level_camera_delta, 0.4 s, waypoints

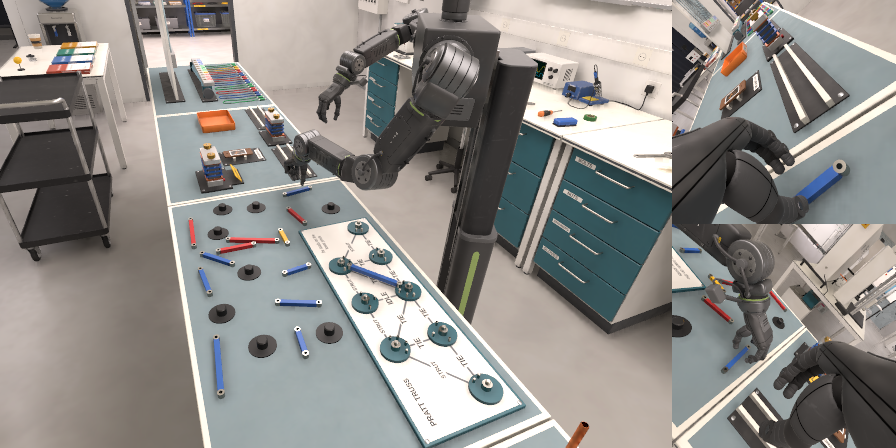R -7 515 1449, 0 100 -1, -83 0 -56, 31, tips 13 17 105, 20 61 106, 5 61 105, -9 34 55, -18 33 50. L -109 688 1309, 1 100 0, 53 0 -85, 30, tips 13 -18 104, 20 -60 105, 5 -61 105, -8 -34 56, -18 -33 50. Base. Camera 737, 2 55 83, 100 -3 0

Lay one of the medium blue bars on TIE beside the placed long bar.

R500500499500500500499t500499500i500500500m500500500r500500500l500500500 L500506501500500501501t500500500i500500500m500500500r500500500l500500500 B500500500
